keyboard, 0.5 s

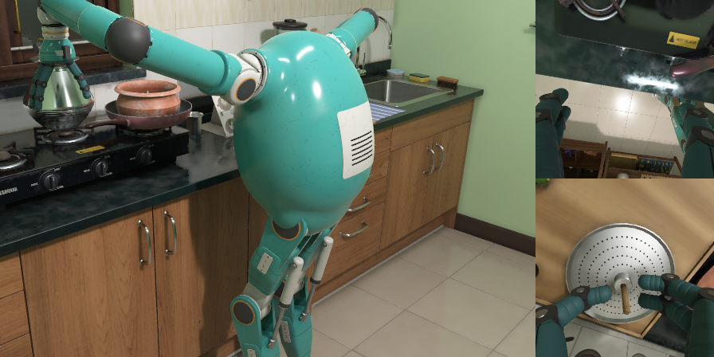R 146 630 2294, -1 100 -8, -18 -8 -98, 27, tips 0 -22 130, 12 22 130, -12 22 130. L -501 363 1464, 0 100 0, 59 0 81, 126, tips 0 75 145, 12 -74 147, -12 -74 147. Base. Camera 661, 1 36 93, 100 -3 0

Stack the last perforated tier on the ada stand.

R> f15 x1 thumb 0 2 0 index 0 -3 0 middle 0 -2 0
